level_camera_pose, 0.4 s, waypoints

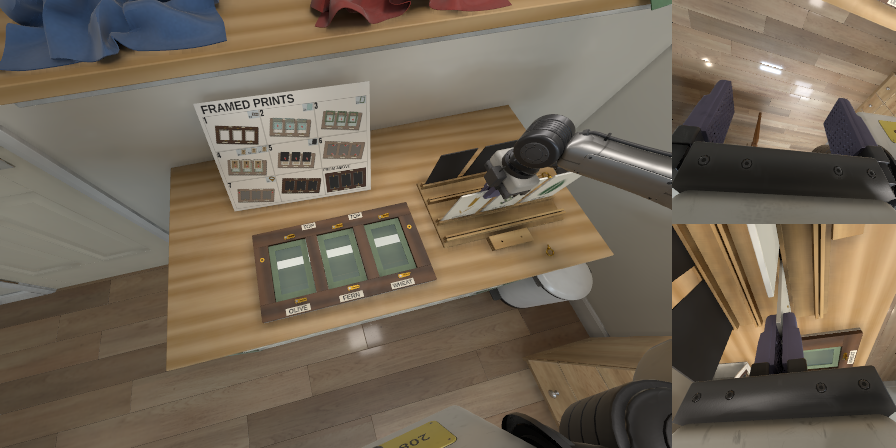R 379 546 331, 0 100 0, 24 0 -97, 3. L -377 240 -133, 0 100 0, 94 0 34, 94. Base. Head -20 66. Camera 1521, 0 91 41, 100 0 0
R595636333500600500524500403003 L406560217500600500594500534094 B500500500 E500500

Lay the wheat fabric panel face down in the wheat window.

R595634333500600500524500403000
